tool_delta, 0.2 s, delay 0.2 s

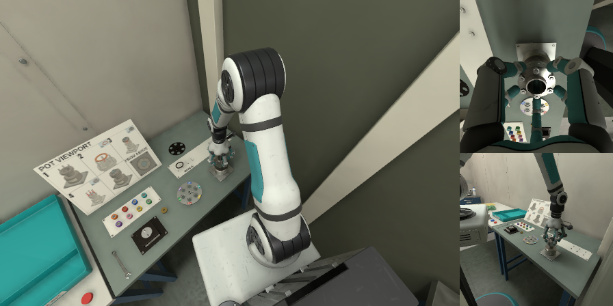R -48 763 535, 0 100 0, -19 0 -98, 68, tips 0 -41 147, 39 -13 147, 25 34 147, -24 35 147, -39 -13 147. Camera 885, 0 80 60, 100 0 0

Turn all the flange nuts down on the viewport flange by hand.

R500500501500500597478t500507498i492504498m494494498r504491497l508502498
